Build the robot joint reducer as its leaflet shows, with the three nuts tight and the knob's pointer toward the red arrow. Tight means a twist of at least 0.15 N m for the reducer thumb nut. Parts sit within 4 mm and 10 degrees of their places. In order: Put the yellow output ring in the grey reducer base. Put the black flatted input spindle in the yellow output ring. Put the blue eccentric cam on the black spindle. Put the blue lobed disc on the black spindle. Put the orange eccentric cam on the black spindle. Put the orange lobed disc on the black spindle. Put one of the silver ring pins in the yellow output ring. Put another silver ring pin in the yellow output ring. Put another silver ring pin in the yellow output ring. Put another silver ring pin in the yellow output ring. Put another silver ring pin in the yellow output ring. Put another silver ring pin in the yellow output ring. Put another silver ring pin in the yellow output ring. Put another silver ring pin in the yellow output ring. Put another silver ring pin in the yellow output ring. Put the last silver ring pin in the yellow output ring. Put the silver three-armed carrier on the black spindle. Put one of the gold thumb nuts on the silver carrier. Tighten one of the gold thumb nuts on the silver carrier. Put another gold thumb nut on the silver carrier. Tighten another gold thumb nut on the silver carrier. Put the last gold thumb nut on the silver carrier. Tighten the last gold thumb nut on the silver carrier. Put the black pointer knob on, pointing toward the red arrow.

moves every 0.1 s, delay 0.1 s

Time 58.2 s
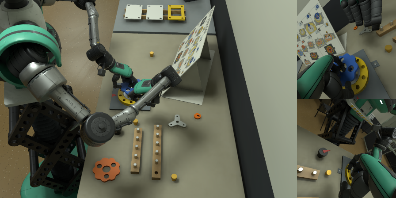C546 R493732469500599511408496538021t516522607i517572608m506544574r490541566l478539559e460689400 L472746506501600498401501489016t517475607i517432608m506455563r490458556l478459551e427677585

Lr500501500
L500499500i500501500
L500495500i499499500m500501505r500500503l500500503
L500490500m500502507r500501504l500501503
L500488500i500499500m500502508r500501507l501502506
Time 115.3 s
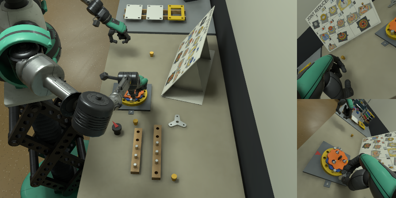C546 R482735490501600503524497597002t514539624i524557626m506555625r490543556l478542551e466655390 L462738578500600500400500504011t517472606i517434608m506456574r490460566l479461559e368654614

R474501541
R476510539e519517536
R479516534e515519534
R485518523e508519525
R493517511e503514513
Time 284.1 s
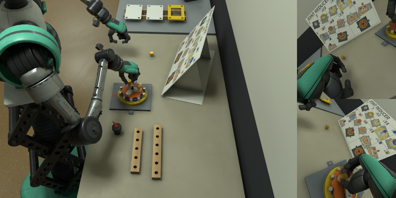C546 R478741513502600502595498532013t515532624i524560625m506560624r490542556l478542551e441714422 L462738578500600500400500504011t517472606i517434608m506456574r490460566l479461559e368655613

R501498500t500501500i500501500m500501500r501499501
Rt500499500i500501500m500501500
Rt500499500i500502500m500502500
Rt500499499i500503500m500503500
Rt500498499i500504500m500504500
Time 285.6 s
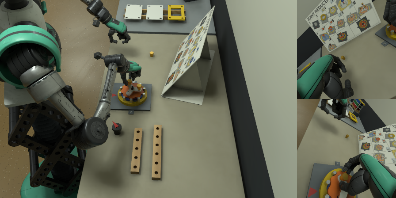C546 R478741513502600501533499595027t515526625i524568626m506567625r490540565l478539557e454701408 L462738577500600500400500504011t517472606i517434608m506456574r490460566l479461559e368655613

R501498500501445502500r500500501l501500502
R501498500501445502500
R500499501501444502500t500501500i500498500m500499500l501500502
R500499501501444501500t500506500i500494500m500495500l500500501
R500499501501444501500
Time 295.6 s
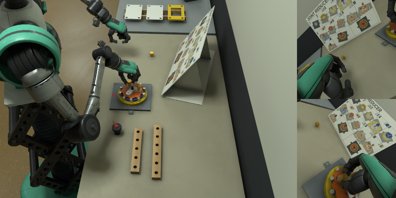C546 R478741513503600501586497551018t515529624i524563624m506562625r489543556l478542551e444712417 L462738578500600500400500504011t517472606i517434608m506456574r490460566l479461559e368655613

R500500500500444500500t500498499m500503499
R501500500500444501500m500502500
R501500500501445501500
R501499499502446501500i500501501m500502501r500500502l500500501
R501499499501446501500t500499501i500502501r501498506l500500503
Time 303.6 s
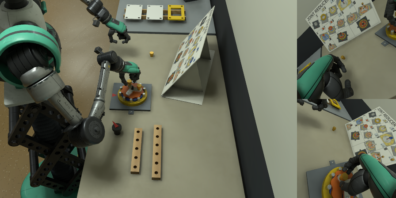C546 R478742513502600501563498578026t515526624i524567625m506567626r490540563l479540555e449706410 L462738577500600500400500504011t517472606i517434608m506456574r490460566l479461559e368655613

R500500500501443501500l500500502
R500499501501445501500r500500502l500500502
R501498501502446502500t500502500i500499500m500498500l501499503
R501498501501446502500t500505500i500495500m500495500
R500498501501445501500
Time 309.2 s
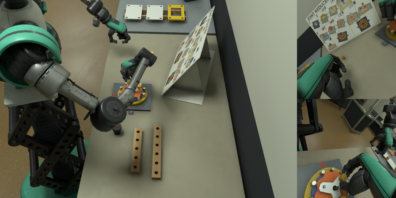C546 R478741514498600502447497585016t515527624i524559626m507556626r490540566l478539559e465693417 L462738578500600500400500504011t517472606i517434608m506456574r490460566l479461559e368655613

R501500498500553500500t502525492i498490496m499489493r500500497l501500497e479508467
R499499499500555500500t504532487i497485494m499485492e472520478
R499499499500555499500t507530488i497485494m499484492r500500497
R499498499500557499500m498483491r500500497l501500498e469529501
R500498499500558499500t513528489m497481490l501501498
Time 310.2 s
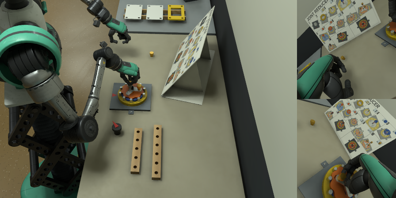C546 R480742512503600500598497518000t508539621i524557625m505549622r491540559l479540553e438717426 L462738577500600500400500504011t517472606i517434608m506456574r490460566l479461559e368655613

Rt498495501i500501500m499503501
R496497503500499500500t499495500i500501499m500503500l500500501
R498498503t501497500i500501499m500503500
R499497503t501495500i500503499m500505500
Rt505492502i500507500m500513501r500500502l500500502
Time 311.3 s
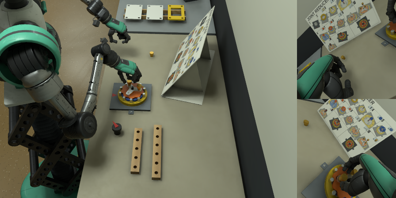C546 R478741513503600500598497517027t514526624i524568625m506568625r491540564l478540558e438717428 L462738578500600500400500504011t517472606i517434608m506457574r490460566l479461559e368655613

Rl501499502 Lt502525518i502472517m498481539
Rl500499501 Lt499531514i505469511m500448546
Rl500499501 Lt498528505i505478503m500445533
Li505491500m502462513
Lt498508499i503495499m501480501
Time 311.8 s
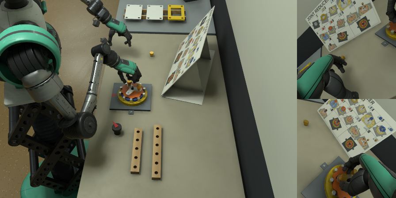C546 R478741513503600500598497517027t515526624i524568625m506568625r490540566l478539560e438717428 L462738578500600500400500504089t517506624i521398625m505407626r490460566l479461559e368655613

Lt498504499i502497499
hold
R500496500t500498500i499501500m500501500e504498500 L504500501t500490501i500508501m500505499
R500491500 L512500502500501499500t500484501i500514501m500512499
R500490500 L524503504t500485501i500514501m500511500
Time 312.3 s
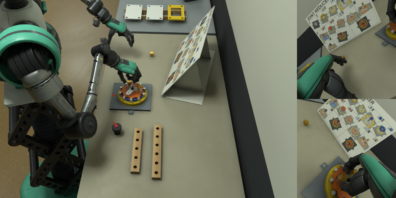C546 R478740513503600500598497517028t515525624i524568625m506568625r490540566l478539560e439716428 L463738578500600500400500504092t515506624i524400625m506398625r490460566l479461559e370655614

Rm500501500 L538508507500501499500t500488500i500511500m500512500
L547511509500502499500t500488500i500511500m500512500
L551512509t500487500i500511500m500512500
L551513509500501498500t500488500i500511500m500512500
L550513509500501498500t500490500i500512500m500512500e546505488
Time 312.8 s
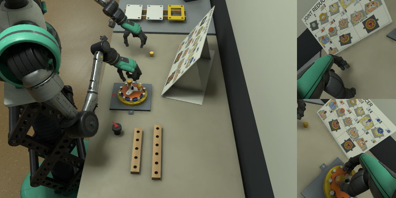C546 R478738513503600500598497517030t515524624i523569625m506569625r490540566l478539560e439716428 L485743582501600499400501507052t515485625i524420626m506417625r490460566l479461559e392658612

L542511508501501498500t500493500i500505500m500511500e540503487
L530509506501501498500t500498500i500505500m500505500
L517507504t500501500m500501500
L506504502t500494499i500506499m500503499r500500499l500500499
Lt500498500i500501500m500502500r500500501l500501500
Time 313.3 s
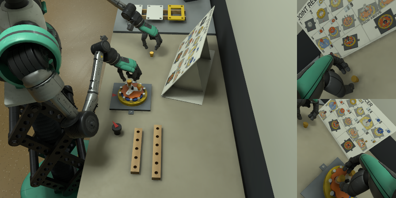C546 R478738513503600500598497517030t515524624i523569625m506570625r490540566l478539560e439716428 L502748585503600500400503509034t515478625i524429626m506428625r490460566l479461559e405659607

Lt500495499i500502499m500503499r500500499
Lt500502500i500498500m500500501r500500501l500500501
hold
hold
R500499501
hold
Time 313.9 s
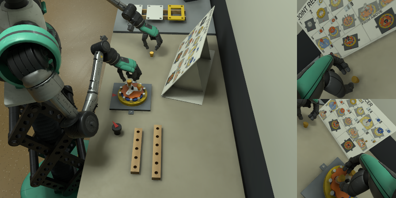C546 R478738513503600500598497517030t515524624i523569625m506570625r490540566l478539560e439716428 L502749585504600500400504509031t515476624i524430625m506430626r490460566l479461560e405659607

hold
hold
L499508498
L499515496t500498500i500502500m500504499
L499517496t500496500i500504500m500506499
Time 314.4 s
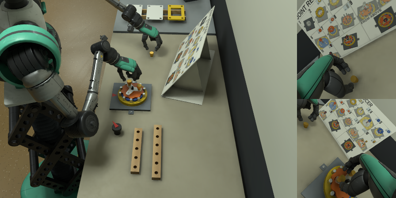C546 R478738513503600500598497517030t515524624i523569625m506570625r490540566l478539560e439716429 L502751585504600500400504509031t515476624i524430625m506430626r490460566l479461560e406660607

L500514498i500504500
L500508499t500496500i500504500m500505500
Lt500497500i500504500m500504500
Lt500497500i500504500m500504500
Lt500497500i500504500m500504500
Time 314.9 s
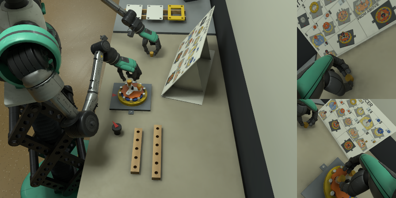C546 R478738513503600500598497517030t515524624i523569625m506570625r490540566l478539560e439716429 L502756584504600500400504509018t515471624i524437625m506439625r490460566l479461560e407663605

Lt500496500i500504500m501500500
Lt500501500i500504500m500499500
Li500505500
Lt500496499i500501499m500503499r500500499
R501499499 Lt500490498i499502499m500505499r500500497l500500498
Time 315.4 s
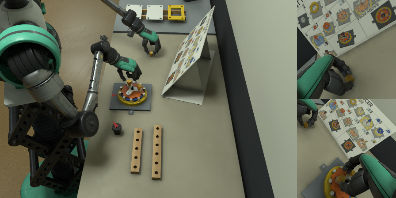C546 R478738513503600500598497517030t515524624i523569625m506570625r490540566l478539560e439716429 L502756584504600500400504509016t515471624i524441626m506439625r490460566l479461560e407663605

R502495495500499500500 L499496500t500492498i499500499m500503499
R503490488500498500500 L499492499m500503499r500500497l501500497
R506491474500495500500 L497490492t500493498i500503499m500504498r500500497
R510494459500492500500 L494490482i500504499m500505498r500500497l501499498
R512496451500491500500e499483442 L490489468r500500497l500500498
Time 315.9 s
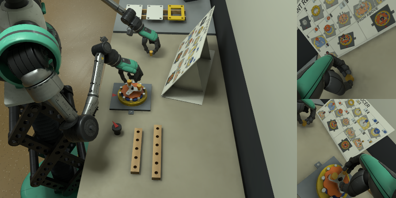C546 R480735505503600500597497523030t515524624i523569625m506570625r490540566l478539560e440715423 L501753582504600500400504509014t515469624i524440625m506439625r490460562l479461556e406662606

R513496449500491500500 L487487457r500500497l500500498
R513495448500490500500 L484486452500499500500t501492498l500500498
R513495449500490501500 L483485451t501491498i499504499r500499497l500499498e502501499
R513496449500491501500 L483485450t501490498m499506498l500499498e507500497
R513496448500491500500 L484486450t501489497i499505498l500499498
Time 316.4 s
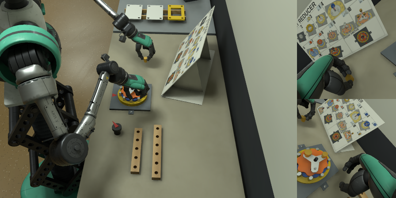C546 R488732475503600501591497541030t515524624i523569625m506570625r490540566l478539560e436695384 L492745555504600500400504508014t516469624i524440625m506440625r490459558l479460553e405664606

R513496447500490500500 L484486450500500501500r499499499
R513496448500491500500 L484486451500499501500l500499499
R511495456500492500500 L485487456
R509495465500492500500e514398497 L487488462t500490497r500499499e517502489
R508496469500493501500e507423506 L487490463e519502487
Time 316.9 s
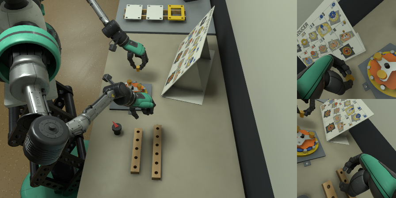C546 R493730453503600501583497555030t515524624i523569625m506570625r490540566l478539560e435657367 L485738532504600500400504507013t516468624i524440625m506440625r490458557l478458551e411666603

R508496471500495500500 L486489458e523504483
R505498477500497500500 L484490452e526508478
R503499486500498500500 L484494450500499500500e528511473
L486501455e525512472
L491509471
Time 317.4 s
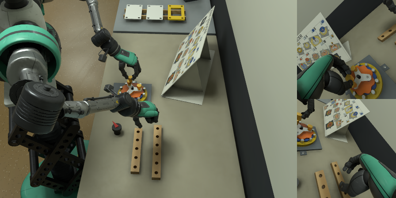C546 R496728442503600502579497561030t515524624i523569625m506570625r490540566l478539560e437631370 L477734509504600500400504506013t516468624i524440625m506440625r490458556l478458551e423669592

L495511486
L498508496
hold
hold
hold
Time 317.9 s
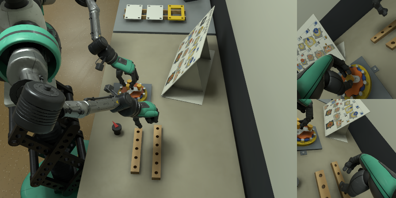C546 R496728442503600501579497561030t515524624i523569625m506570625r490540566l478539560e437631370 L475737503504600500400504506013t516468624i524440625m506440625r490458556l478458551e428673586

L500502495501500500500
L500505492
L500507493501500499500
L500507497
L499504499500500500500
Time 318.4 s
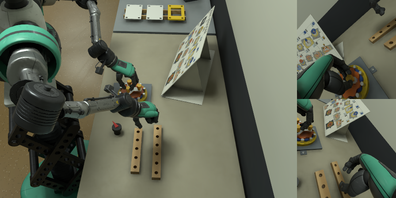C546 R496728442503600501579497561030t515524624i523569625m506570625r490540566l478539560e437631370 L475740500504600502400504506013t516468624i524440625m506440625r490458556l478458551e429675583

hold
hold
hold
L500500499499523501500e494485515
L501500499499546501500
L500500499499554501500e494462521
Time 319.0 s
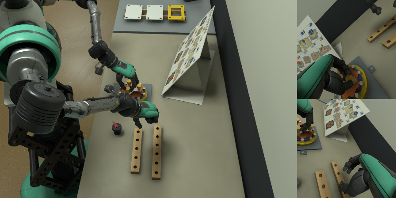C546 R496728442503600501579497561030t515524624i523569625m506570625r490540566l478539560e437631370 L476741500504600501402503518013t515468624i524441625m505440625r490458556l478458551e428673586

L499500499499552501500t501491498i499503500r500499500
L500499498499533500500t500496499i500501500m500502499
L501499498t500501500i500500499m500499500r500501500
Li500499499r500501500
Lt500500499i500497500m500497500
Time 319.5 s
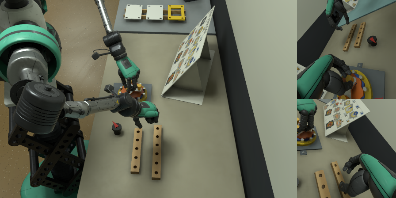C546 R496729442503600501579497561030t515524624i523569625m506570625r490540566l478539560e437631370 L476741500502600498436503577016t515471624i524441624m505440625r490458556l478458551e428657591

Lt500501500i500496501m500497500
Lt500503500i500495501m500495500
Lt500503500i500495500m500495500r500502503l500500503
Li500496500m501496500r500501506l501502505
Lt501500500r500501505l500501503
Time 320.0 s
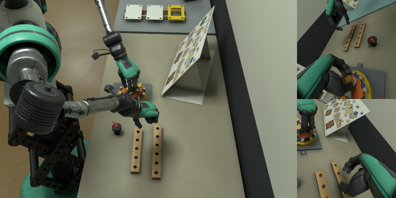C546 R496728442503600501579497561030t515524624i523569625m506570625r490540566l478539560e437631370 L476741500502600498436503577025t515474624i524435625m505434625r490459558l478459553e428657590

Ll501503504
Lt500499500i500499500r500500502l501502503
Lr500500502
L499500500500492500500r500500502
L499501501500472500500r500500502l500499501e492528503
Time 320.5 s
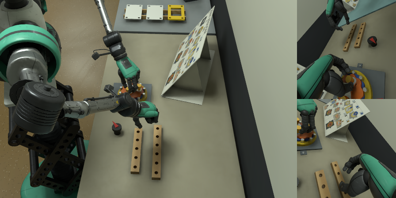C546 R496728442503600501579497561030t515524624i523569625m506570625r490540566l478539560e437631370 L476741500502600498436503577026t515474624i524433625m506433625r490460563l479462558e428657590

L499501502500454500500r500500502
L501499501500446499500r500500502l500499501e503540483
L502498499500444499500t500497500i500502500m500504500l500500501
L501499499500444499500t500496500i500503500m500505500e516532460
L500500499500444500500t500496500i500503500
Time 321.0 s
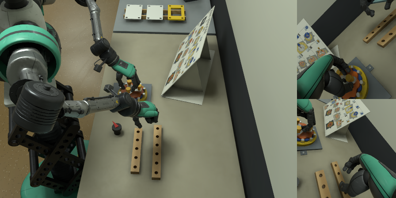C546 R496728442503600501579497561030t515524624i523569625m506570625r490540566l478539560e437631370 L476741500503600499400503499023t515472624i524434625m506435625r490460566l479461560e430679580

L500500500501444500500t500496500i500503500m500504500e513529450
L499500500501450500500t500501500i500503500
L499500500502471500500i500503500
L499500500501497500500t501494499i500501500m500502499r500500499l500500499
L500500500501527500500t502485496i499504499m499506497r500500497l501500497e499485522
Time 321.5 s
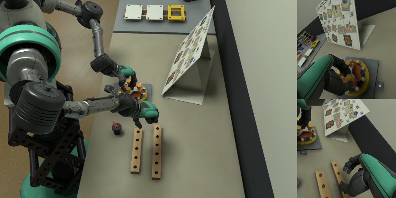C546 R496728442503600501579497561030t515524624i523569625m506570625r490540566l478539560e437631370 L476741500503600502428504430018t515471624i524438625m506438626r490460566l479461560e433688564

L500500500501547500500t502480494i499506498m499509496
L500499500500555500500t501487496i499504498m500507497r500500497l501499497e490469548
L501499500500557500500t500486495i499505498m500507497r500500497l501500497
L501499500500557500500t500484494m500508496r500500497l500500498e484467541
L500499500499557500500t500482493i499506498r500500497l500500498
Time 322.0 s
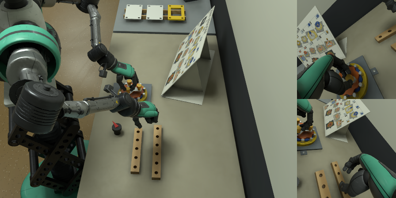C546 R496728442503600501579497561030t515524624i523569625m506570625r490540566l478539560e437631370 L475741500503600501401503511013t516467624i523439624m506440625r490460561l479461555e428673586

L499499500499555500500t500482494r500500497l500500498e495459520
L500499500499549500500t500487496i499505499m500506498
L501498500499529500500t501496499i500502500m500503499r500500501l500500501
L501498499499505500500t501501500i500499500m500501500
L500499499499478500500t500501500i500499500m500499500
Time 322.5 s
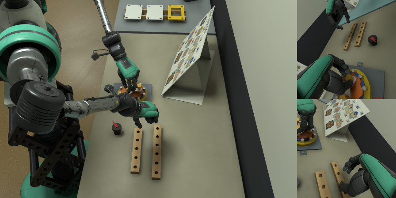C546 R496728442503600501579497561030t515524624i523569625m506570625r490540566l478539560e437631370 L475741501502600498436503577014t516468624i523439625m506439625r491460559l479461554e428658591

L500500499499458500500t500501500i500497500m500498500e493541497
L501499499499447500500t500501500i500497500m500497500
L502499499500443499500i500500501m501500500r500500506l500500505e510538472
L501499499500442499500t500498500i500499501
L501499499500443499500t500489497i500504499m500505498r499499502l500500502e516531455
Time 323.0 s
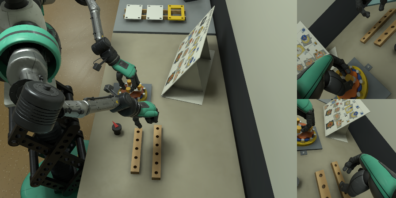C546 R496728442503600501579497561030t515524624i523569625m506570625r490540566l478539560e437631370 L476741500503600499400503506019t515470624i523436625m506437625r491460564l479461557e429678582

L500500500501443500500t501481494i499508497m499509496r500500497l501500497
L500499501501445500500t502480493i499509497m499510496r500500497l501500497
L500499501501464500500i499506498r500500497l501499497e505517466
L500499501501488499500r500500497l501499498
L500499501501518499500i499507498l500500498
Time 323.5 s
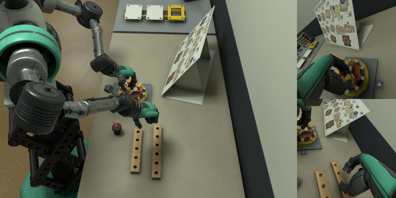C546 R496728442503600501579497561030t515524624i523569625m506570625r490540566l478539560e437631370 L476741500502600502427503432013t515467623i523439624m506439624r490460562l479460556e433689564

L500499501501542500500r500500497l500500498e496478536
L501499501500553500500
L501499500500556500500r500499498l500499498e487468547
L501499500500557499500
L501499500500557500500e486465536
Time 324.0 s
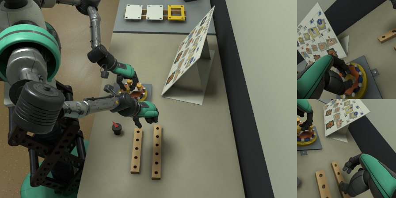C546 R496728442503600501579497561030t515524624i523569625m506570625r490540566l478539560e437631370 L475741500503600501400503505012t516467623i523439624m506440624r491460558l479459552e428675585

L500499500499555500500r499499499l500499499
L499499500499552500500t501482494m500507498e502457511
L500498500498536500500t500492498i499503499m500503499
L501498499t500501500i500501500m500501500r501501501l500501501
L500499499499489500500t500501500i500499500m500499500
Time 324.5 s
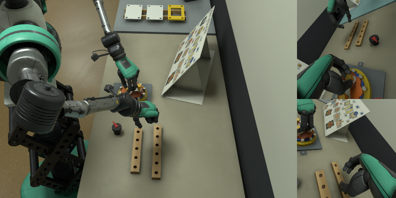C546 R496728442503600501579497561030t515524624i523569625m506570625r490540566l478539560e437631370 L475741501502600498436503577013t516468624i523439625m505439625r490459557l478458551e428658591

L500500499500465500500t500501500i500498500m500498500
L501500499500450500500t500501500i500497500m500497500e498542489
L502499499500444499500t501502499i500497500m500497499
L502499499500443499500t499500500i500498501m501500500r499500508l501502507e513535466
L500499499500443499500t500492499i500502500m501504500r499500507l501501506
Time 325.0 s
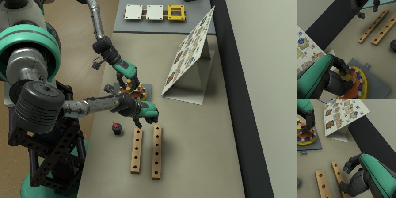C546 R496728442503600501579497561030t515524624i523569625m506570625r490540566l478539560e437631370 L476741500502600499401503514020t516471623i523436625m505436624r491460558l478460553e428677583

L500499500500443499500t501483496i499507498m500508498r499499503l501500503e515531452
L500500500501443499500t502479493i499510497m500509496r500500497l500500497
L500499500501455500500i499507498r500500497l500500497
L500499501501477500500i499507498m500509496r500500497
L500499501501505499500r500500497l501499498e502494504
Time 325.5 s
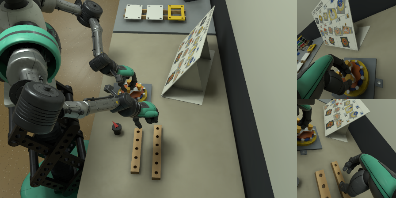C546 R496728442503600501579497561030t515524624i523569625m506570625r490540566l478539560e437631370 L476741500502600502425503434013t515466623i523439624m507438624r490460562l479461555e432689565

L501499501501533499500l501499498
L501499501500551500500t502482494r500499497l500499498
L501499500500556500500e488469549
L501499500500557500500
L501499500500557500500m499508497r500499498l500499498e484466539
